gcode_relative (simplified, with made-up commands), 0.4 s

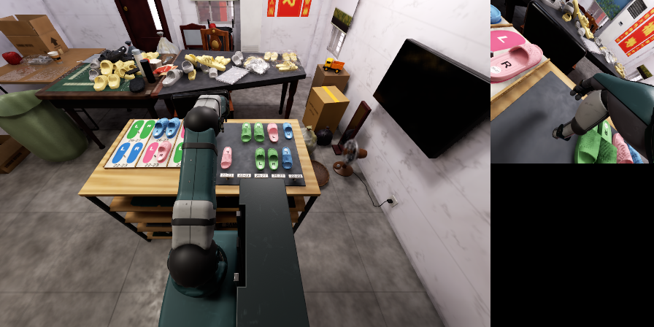R 68 -744 98, 0 0 -100, -1 -100 0, 77, tips 15 1 125, 21 92 126, 4 92 125. Base. Head -90 50. Camera -61 96 746, 0 -64 -77, -100 0 0

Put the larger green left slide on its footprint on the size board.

G91 G1 X0.0 Y0.0 Z0.0 A0.0 B0.0 C0.0 S76.5
M100 (base) -94.6 0.1 -0.1
